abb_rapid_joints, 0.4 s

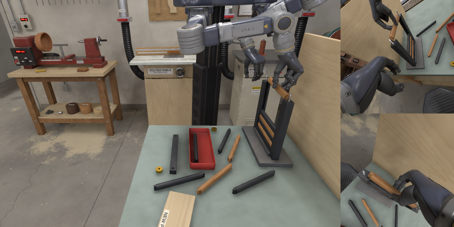R joints 34 83 -81 91 85 -78 -6, 479 -87 289, -13 -25 -96, 45 85 -28, 12, tips 15 32 125, 24 59 125, 6 58 126, -10 43 56, -22 41 51. L joints -15 106 -115 132 65 -92 149, 254 2 247, -1 0 -100, -100 0 1, 33, tips 15 -23 124, 23 -71 125, 6 -70 125, -10 -41 66, -22 -39 59. Torso joints 691. Base. Camera 974 -790 578, -80 37 -47, 44 90 -3
T_ROB_R: MoveAbsJ [34.1,83.1,-81.2,90.8,85.4,-78.3,-6.5], vmax, fine, tool0;
T_ROB_R: g_MoveTo 11.6;
T_ROB_R: Set_thumb [15.0,32.3,124.6];
T_ROB_R: Set_index [23.6,59.2,125.2];
T_ROB_R: Set_middle [6.2,58.5,125.5];
T_ROB_R: Set_ring [-9.9,43.2,55.5];
T_ROB_R: Set_little [-21.7,41.5,51.0];
T_ROB_L: MoveAbsJ [-14.6,105.6,-115.5,131.7,64.7,-92.0,149.2], vmax, fine, tool0;
T_ROB_L: g_MoveTo 33.1;
T_ROB_L: Set_thumb [14.9,-22.5,124.1];
T_ROB_L: Set_index [23.4,-70.8,125.4];
T_ROB_L: Set_middle [6.3,-70.5,125.3];
T_ROB_L: Set_ring [-9.6,-40.5,66.1];
T_ROB_L: Set_little [-21.8,-39.5,59.1];
Set_torso [691.0];
Set_base [0.0,0.0,0.0];

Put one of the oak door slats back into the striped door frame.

T_ROB_R: MoveAbsJ [44.4,76.0,-79.7,99.0,82.5,-68.9,-10.7], vmax, fine, tool0;
T_ROB_R: g_MoveTo 0.0;
T_ROB_R: Set_thumb [15.2,52.8,117.6];
T_ROB_R: Set_index [21.9,50.0,121.7];
T_ROB_R: Set_middle [5.5,46.9,119.9];
T_ROB_R: Set_ring [-10.2,42.7,55.6];
T_ROB_R: Set_little [-21.3,41.5,51.0];
T_ROB_L: MoveAbsJ [-14.4,105.8,-115.3,131.8,64.9,-92.0,149.1], vmax, fine, tool0;
T_ROB_L: g_MoveTo 33.6;
T_ROB_L: Set_thumb [15.0,-22.6,124.1];
T_ROB_L: Set_index [23.3,-70.7,125.4];
T_ROB_L: Set_middle [6.3,-70.4,125.3];
T_ROB_L: Set_ring [-9.7,-40.6,65.5];
T_ROB_L: Set_little [-21.6,-39.5,59.1];
Set_base [0.1,0.1,0.0];
